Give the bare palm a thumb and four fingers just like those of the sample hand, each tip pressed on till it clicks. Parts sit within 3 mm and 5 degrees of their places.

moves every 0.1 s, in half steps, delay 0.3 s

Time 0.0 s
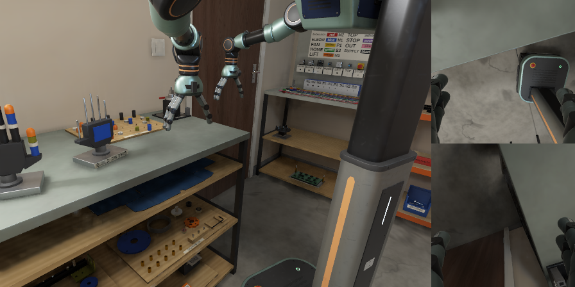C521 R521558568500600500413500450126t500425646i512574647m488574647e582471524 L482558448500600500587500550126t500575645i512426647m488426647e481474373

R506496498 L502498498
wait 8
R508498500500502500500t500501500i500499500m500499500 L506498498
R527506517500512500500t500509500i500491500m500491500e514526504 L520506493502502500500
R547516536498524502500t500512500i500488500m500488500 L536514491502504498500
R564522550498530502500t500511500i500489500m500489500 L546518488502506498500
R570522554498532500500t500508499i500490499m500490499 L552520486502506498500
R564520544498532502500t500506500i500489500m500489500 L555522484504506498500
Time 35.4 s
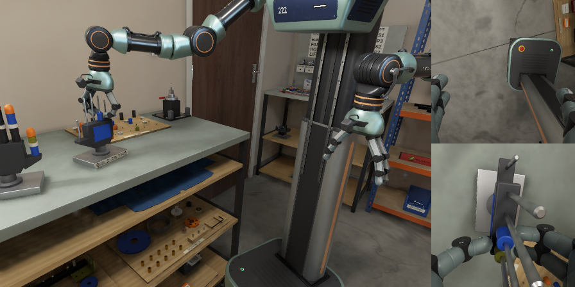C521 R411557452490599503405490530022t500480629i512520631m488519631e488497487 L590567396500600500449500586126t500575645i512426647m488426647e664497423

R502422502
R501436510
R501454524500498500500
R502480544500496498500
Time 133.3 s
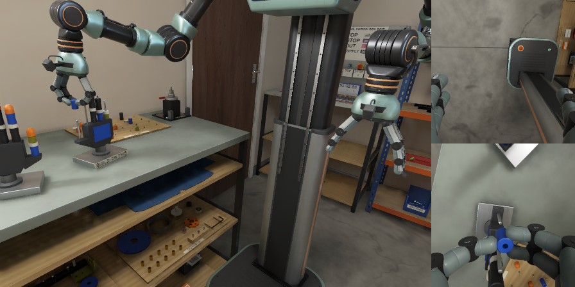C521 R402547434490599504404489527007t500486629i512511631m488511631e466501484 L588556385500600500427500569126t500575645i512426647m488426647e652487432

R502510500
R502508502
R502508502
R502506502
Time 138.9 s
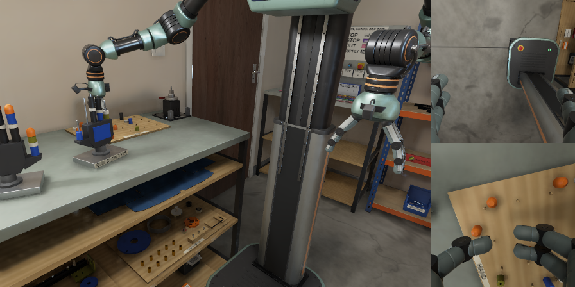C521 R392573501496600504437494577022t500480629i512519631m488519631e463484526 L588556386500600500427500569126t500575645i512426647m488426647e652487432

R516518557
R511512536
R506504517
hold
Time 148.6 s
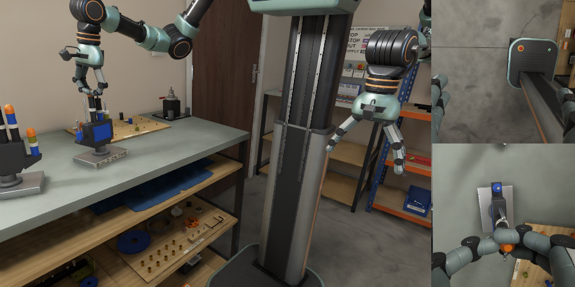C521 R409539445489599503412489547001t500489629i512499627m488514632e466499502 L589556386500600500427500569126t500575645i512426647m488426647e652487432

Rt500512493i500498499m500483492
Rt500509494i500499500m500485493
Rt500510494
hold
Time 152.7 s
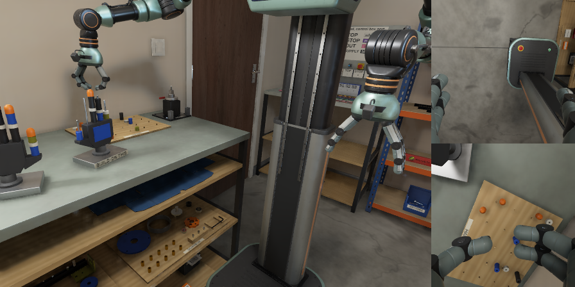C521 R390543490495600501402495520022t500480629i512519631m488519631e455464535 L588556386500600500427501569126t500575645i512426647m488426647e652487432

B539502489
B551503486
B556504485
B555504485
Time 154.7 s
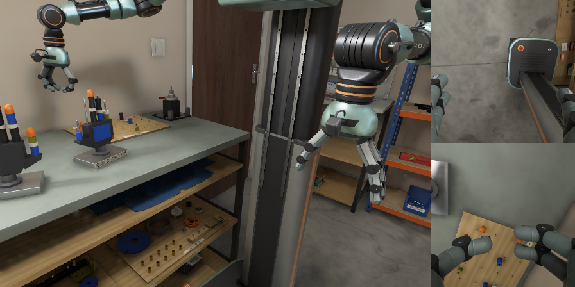C521 R369543475495600501404495526022t500480629i512519631m488519631e437464516 L560556357500600500432501573126t500575645i512426647m488426647e626487399

R502544498e502548498 L502546498e498544502
R502554500e504558494 L502554500e496546506
R502550500e502552496 L502550500e496544504
R502542500e500544500 L502544500e500544500
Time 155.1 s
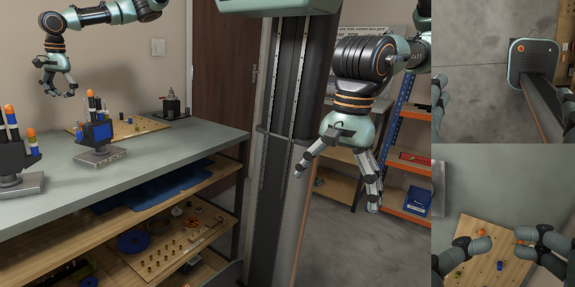C521 R369550475495600501404495526022t500480629i512519631m488519631e438471515 L560563357501600500432501573126t500575645i512426647m488426647e626493399

R502540498e500542500 L502544498e500544498
R502538498e500540502 L502542498e502542498
R502538498e500540500 L502540498e500542500
R502538500e500540500 L502540500e500542500
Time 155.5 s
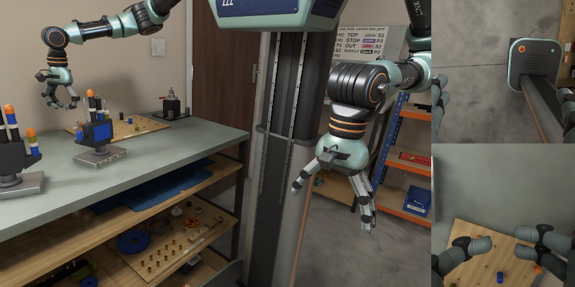C521 R369559475495600501404495526022t500480629i512519631m488519631e438479515 L560572357500600500432500573126t500575645i512426647m488426647e626500400

R502540500e500542500 L502542500e500542500
R502540500e500542500 L502540500e500542500
R502540498e500544500 L502542500e500544500
R502530498e498532504 L502534498e504540496
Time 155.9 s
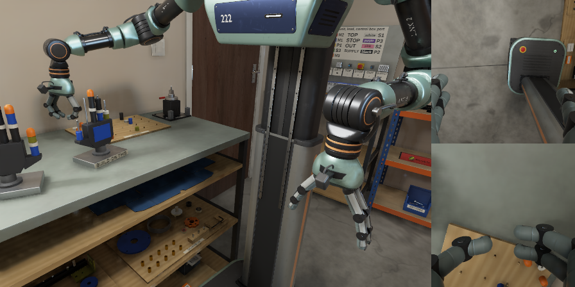C521 R369569475495600501404495526022t500480629i512519631m488519631e438490515 L560582357500600500432500573126t500575645i512426647m488426647e626512400

R502520498e496520506 L502524498e507532492
R502506500
hold
hold
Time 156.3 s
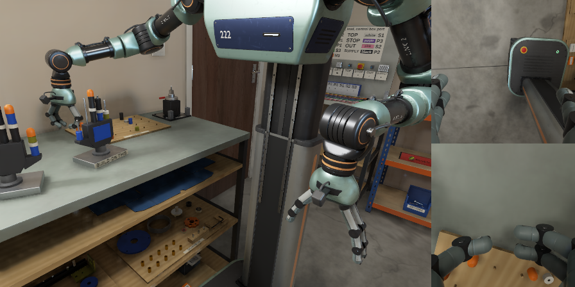C521 R369576475495600501404495526022t500480629i512519631m488519631e437497516 L560589357500600500432501573126t500575645i512426647m488426647e626520399

hold
hold
E496500
E476500
E445500
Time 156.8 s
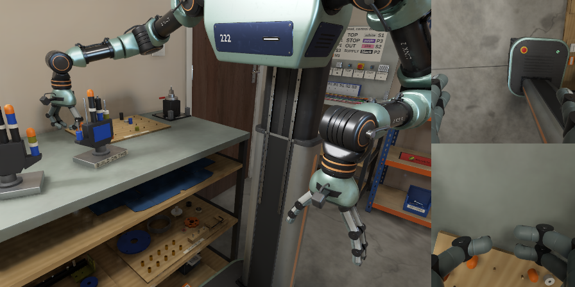C521 R369577475495600501404495526022t500480629i512519631m488519631e437498516 L560589357500600500432501573126t500575645i512426647m488426647e626520399

E414500
E396500
E400500
E425500
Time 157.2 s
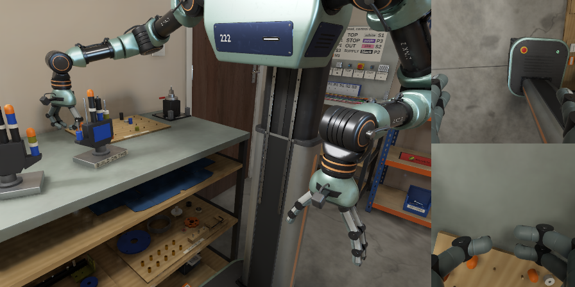C521 R369577475495600501404495526022t500480629i512519631m488519631e437498516 L560590357500600500432501573126t500575645i512426647m488426647e626520399

hold
hold
hold
hold
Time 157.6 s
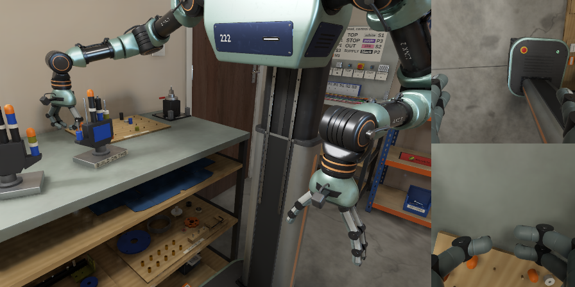C521 R369577475495600501404495526022t500480629i512519631m488519631e437498516 L560590357500600500432501573126t500575645i512426647m488426647e626520399

hold
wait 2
R491498525500496500500
R480498553499492498500
R473498573501488497500
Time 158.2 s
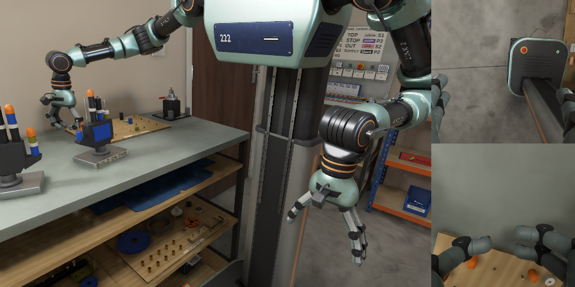C521 R369577475495600501404495526022t500480629i512519631m488519631e437498516 L560590357500600500432501573126t500575645i512426647m488426647e626520399

R469498584500484496500
R467498592500480496500
R470500593501480497500
R474506584501484497500
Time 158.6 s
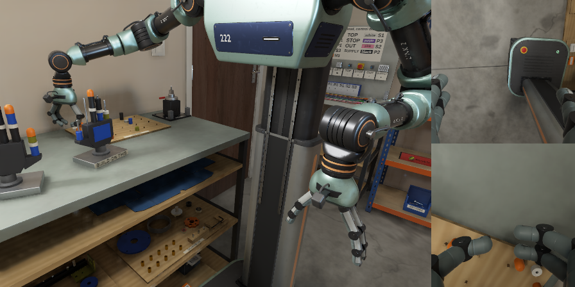C521 R364577489497600500402497518022t500480629i512519631m488519631e436494516 L560590357500600500432500573126t500575645i512426647m488426647e626520399

R478508575501486497500
R485512558501490497500
R491512543502494499500
R496508522501496502500
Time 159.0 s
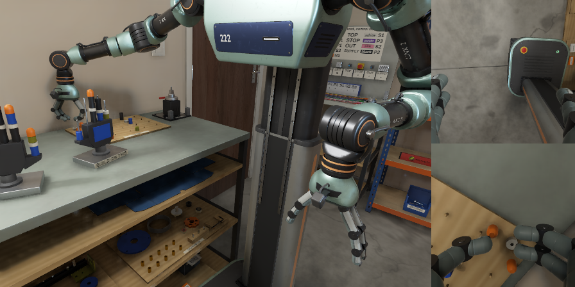C521 R358578507500600499400500506022t500480629i512519631m488519631e434497513 L560590357500600500432501573126t500575645i512426647m488426647e626520399

hold
hold
hold
hold
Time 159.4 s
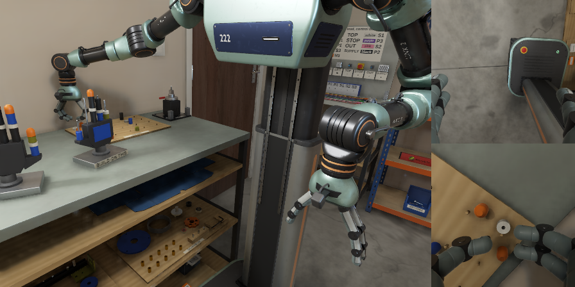C521 R356580513500600499400500503022t500480629i512519631m488519631e433499510 L560590357500600500432501573126t500575645i512426647m488426647e626520399

hold
hold
R501498497
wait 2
R502496499
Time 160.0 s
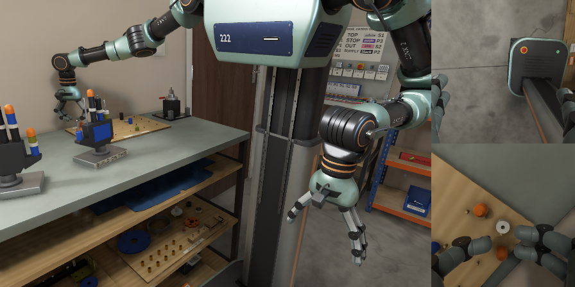C521 R356580513500600500400500503022t500480629i512519631m488519631e433500510 L560590357500600500432501573126t500575645i512426647m488426647e626520399

hold
R503506501
R504526500
R504538500
R503540501
R503532501
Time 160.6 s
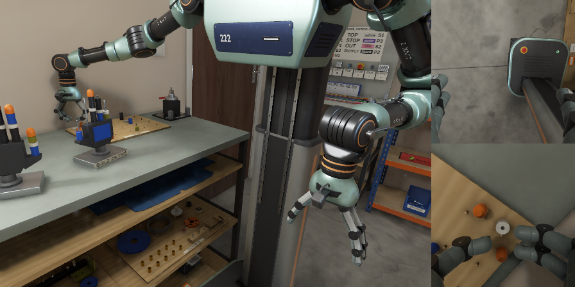C521 R357583513500600500400500503022t500480629i512519631m488519631e433501508 L560590357500600500432501573126t500575645i512426647m488426647e626520399

R502520499
R504510498502500499500
hold
hold
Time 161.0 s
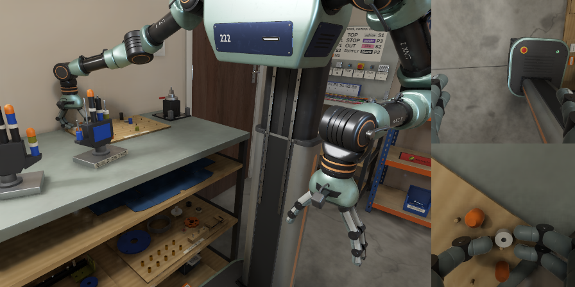C521 R357590513500600500400500503022t500480629i512519631m488519631e431505503 L560590357500600500432501573126t500575645i512426647m488426647e626520399

hold
Rt500504500i500495500m500495500
hold
R502498499t500504500i500495500m500495500
Rt500503500i500495500m500495500
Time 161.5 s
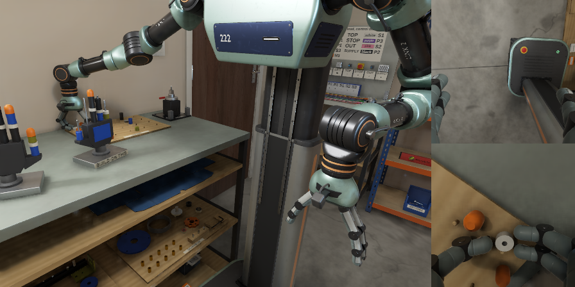C521 R357590513500600500400500503020t500480629i512518631m488518631e431506502 L560590357500600500432501573126t500575645i512426647m488426647e626520399

R502498499t500498500i500495500m500499500
Rt500499500i500499500
Rt500502498i500499498m500498498
Rt500506497i500497498m500495498
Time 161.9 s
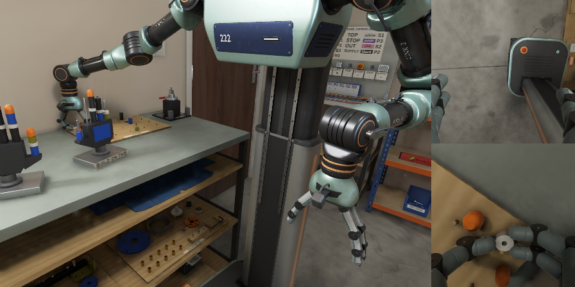C521 R357590513500600500400500503013t500483630i512513631m488514631e431506502 L560590357500600500432501573126t500575645i512426647m488426647e626520399

Rt500505498i500498499m500497499
Ri500498499m500496499
R502488499i500497498m500496498
R501470497t500505498i500496498m500494497
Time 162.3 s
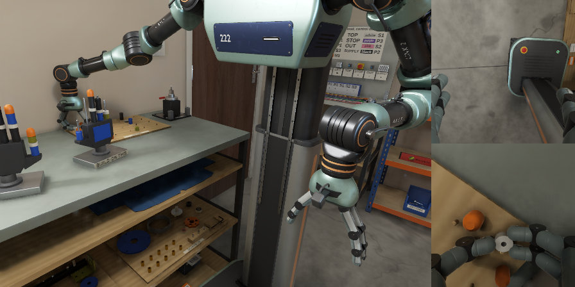C521 R357590513500600500400500503011t500484628i512512630m488513630e431506502 L560590357500600500432501573126t500575645i512426647m488426647e626520399

R502458486501502502500
R503454467
R506456443498504501500
R505454423498506501500t500505498i500495498
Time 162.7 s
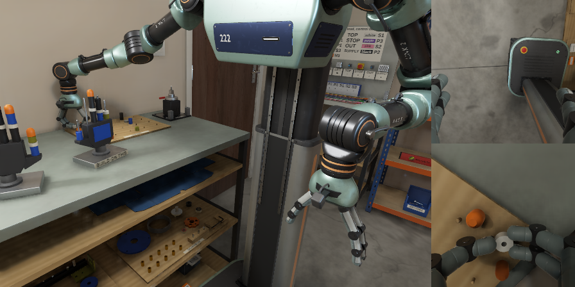C521 R356586512500600501400500503011t500485629i512512630m488513630e433504506 L560590357500600500432501573126t500575645i512426647m488426647e626520399

R504454410499506503500
R503454403501506502500
R503456402501506502500t500506497i500494497
R502458397499506503500m500494497
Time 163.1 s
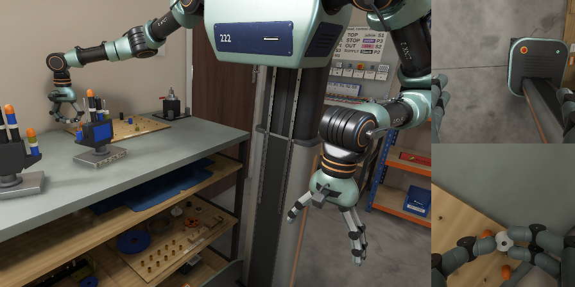C521 R357577497498600500400498507010t500485629i512512631m488512630e434500511 L560590357500600500432501573126t500575645i512426647m488426647e626520399

R503460402499506503500
R503462406
R504466417500502500500
R505472432500502500500t500507497
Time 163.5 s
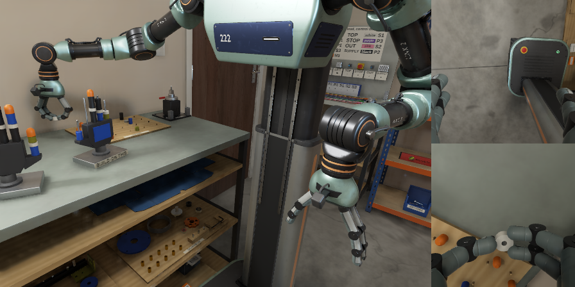C521 R357568477497600501401497511010t500485629i512512631m488512630e432504506 L560590357500600500432501573126t500575645i512426647m488426647e626520399

R503478453
R502488478
R502496495
hold
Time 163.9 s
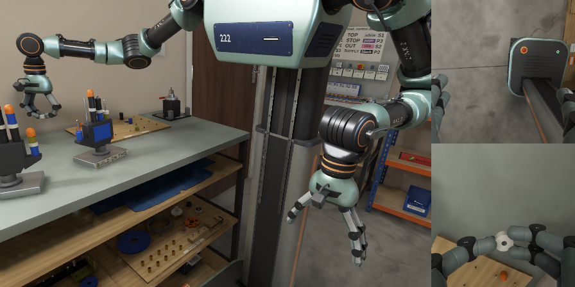C521 R357563462497600501401496513010t500485629i512512631m488512630e430509497 L560590357500600500432501573126t500575645i512426647m488426647e626520399

hold
hold
hold
B494499500
B482498500
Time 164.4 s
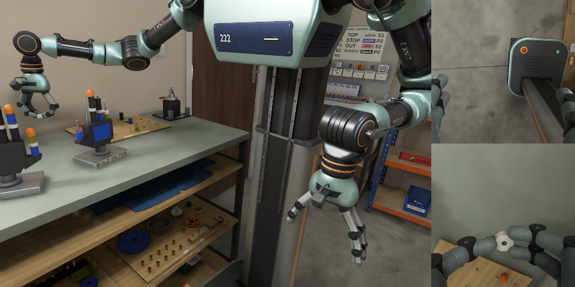C521 R357562461497600501401497512010t500485629i512512631m488512630e430510496 L560590357500600500432501573126t500575645i512426647m488426647e626520399

B469497500
B457496500
B448495501
B441494501
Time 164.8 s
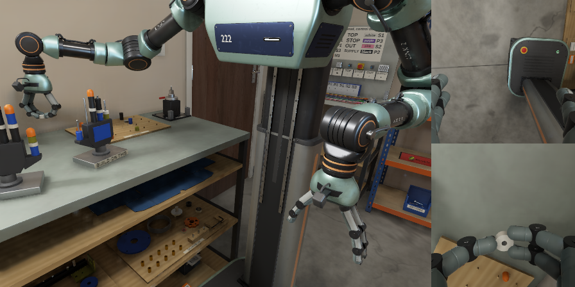C521 R361563465497600501401497512010t500485629i512512631m488512630e435509502 L563590361501600500432500573126t500575645i512426647m488426647e631520404

B436493500
B435493500
B437493501
B440494501
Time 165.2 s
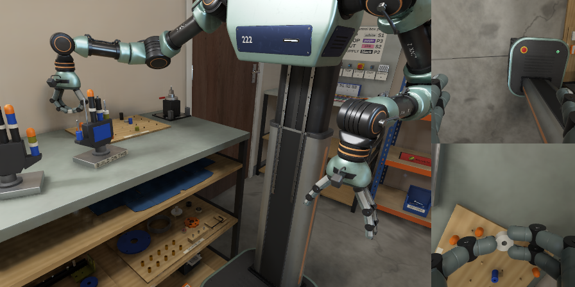C521 R378562485497600501401496512010t500485629i512512631m488512630e450509520 L581590381500600500432500573126t500575645i512426647m488426647e647520423

Rt500506497i500493496 B447495500
B454495500
B465496500
B479498500
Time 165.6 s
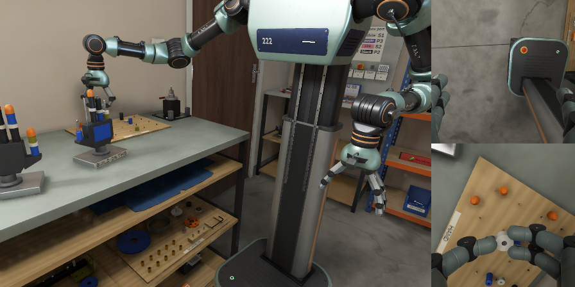C521 R394562504496600501401496512010t500485629i512512631m488512630e467510538 L597589400500600499432501573126t500575645i512426647m488426647e663520442

B491499500
hold
hold
hold
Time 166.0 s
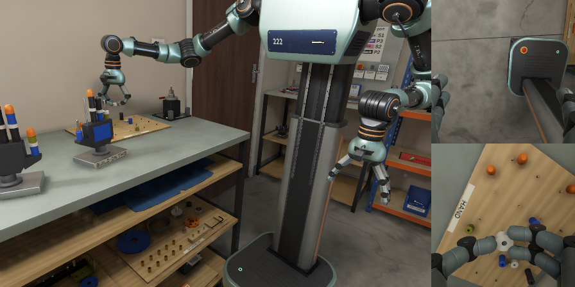C521 R402562512496600500401496512010t500485629i512512631m488512630e474510546 L605589408500600499432501573126t500575645i512426647m488426647e670520450

hold
hold
hold
hold
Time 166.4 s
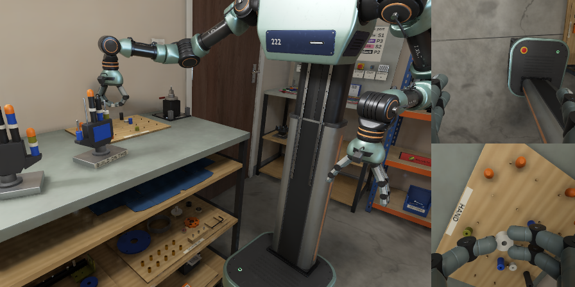C521 R400563511497600501401497512010t500485629i512512631m488512630e473510546 L603590407501600500432501573126t500575645i512426647m488426647e670520449

hold
R495484473
R491468448500502500500
R489456427501504502500
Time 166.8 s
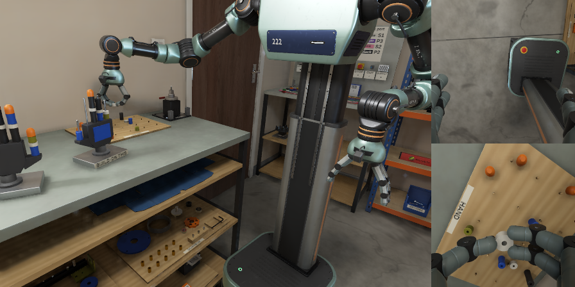C521 R401563511497600501401497512010t500485629i512512631m488512630e474510546 L604590407500600500432501573126t500575645i512426647m488426647e670520450

R486452417501504502500
R484446409501504502500
R484446409501504502500
R484446409500506504500
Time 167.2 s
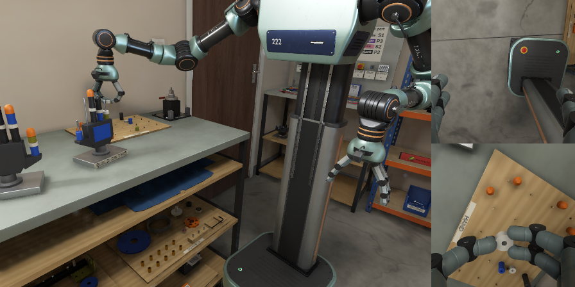C521 R398555498496600501401496514010t500485629i512512631m488512630e469513532 L604590407500600500432501573126t500575645i512426647m488426647e670520450

R486446408500506504500
R490444408501506502500
R494444406501506502500
R499448403500506504500
